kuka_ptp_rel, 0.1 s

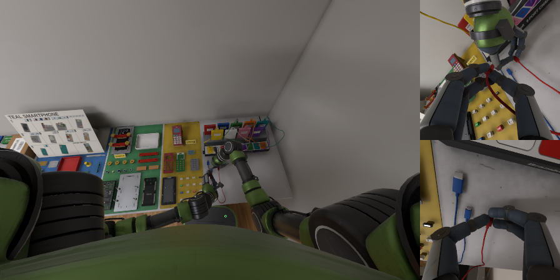R joints -19 0 81 40 -87 80, 406 -32 23, 1 0 -100, 42 -91 0, 1, tips 0 -9 129, 12 6 129, -12 11 131. L joints -68 -30 112 -23 -50 108, 324 15 128, 89 5 -46, -32 -67 -67, 0, tips 0 5 143, 12 -8 146, -12 3 141. Torso joints 816. Base. Head 3 62. Camera 97 4 953, 47 2 -88, 5 -100 0

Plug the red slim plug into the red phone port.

R: PTP_REL {A1 2.34, A2 -1.07, A3 1.72, A4 0.57, A5 -2.44, A6 0.55}
R: GRIP(0.0)
R: SET_middle({middle_x 0.0, middle_y -1.3, middle_z -0.8})
L: PTP_REL {A1 1.64, A2 0.95, A3 0.31, A4 2.78, A5 -1.46, A6 -2.48}
